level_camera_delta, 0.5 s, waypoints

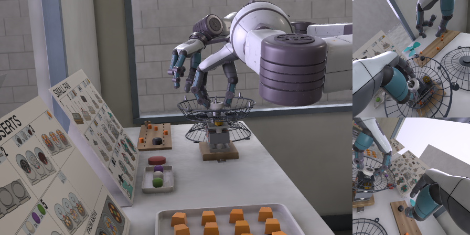R 8 202 1521, -21 94 -26, -60 -34 -72, 18, tips 21 31 153, 23 85 154, 9 54 93. L 104 230 1339, 0 100 1, 98 0 -22, 34, tips 21 -30 153, 34 -84 155, 9 -84 154. Base. Camera 386, -1 20 98, 100 5 0

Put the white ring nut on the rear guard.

R500500500500500500501t500499500i500500500m500500500 L498503499500515500485t502479495i498512497m499510497 B500500500
